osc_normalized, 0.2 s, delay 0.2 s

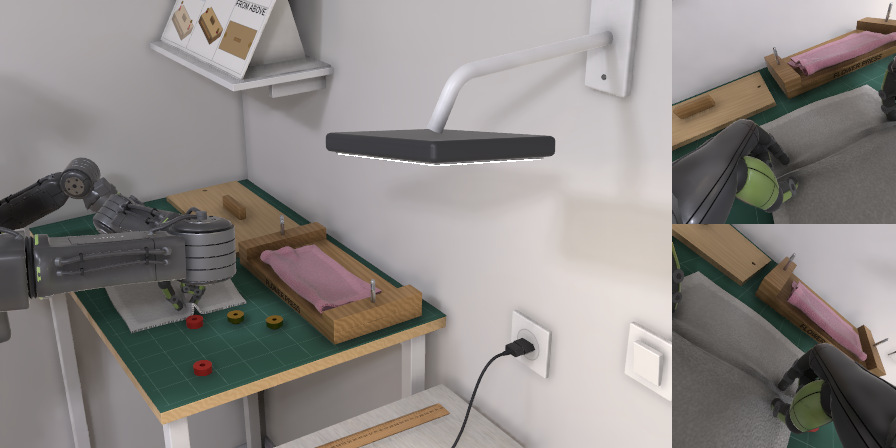R 423 27 15, 0 1 -100, 100 -6 0, 3, tips 15 34 123, 16 60 124, 6 44 66, -10 41 59, -22 41 53. L 432 208 15, -2 -37 -93, -100 5 0, 7, tips 16 -31 123, 16 -64 125, 6 -43 71, -10 -40 63, -21 -40 57. Base. Camera -64 -1379 805, 46 79 -40, 86 -51 -3

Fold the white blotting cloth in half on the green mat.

[0.000, 0.000, 0.000, 0.000, 0.000, 0.000, 0.85, -0.001, -0.007, 0.000, 0.000, 0.000, 0.000, 0.000, -0.004, 0.011, 0.000, -0.004, 0.013, 0.002, -0.002, 0.008, 0.000, 0.000, 0.000, 0.000, 0.000, 0.000, 0.90, 0.003, -0.067, -0.012, 0.006, 0.056, -0.010, 0.001, -0.003, -0.006, 0.000, -0.003, -0.011, 0.000, 0.000, 0.000, 0.000, 0.000, 0.000]
